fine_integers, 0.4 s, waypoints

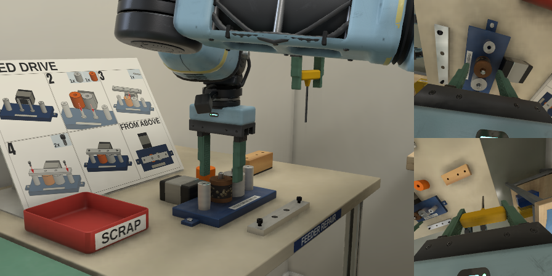R 455 -311 210, 0 0 -100, -20 -98 0, 79. L 478 38 71, 1 0 -100, 100 -6 1, 60. Base. Camera 55 748 289, 53 -83 -19, -84 -54 0
45454,-31092,20986,-31215,3161,-16,7925,47766,3841,7093,22779,21538,67,6035,0,0,0

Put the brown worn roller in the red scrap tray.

45433,-31089,21044,-31214,3160,-20,6929,47747,3748,4748,22771,21515,85,6035,-3,0,-1
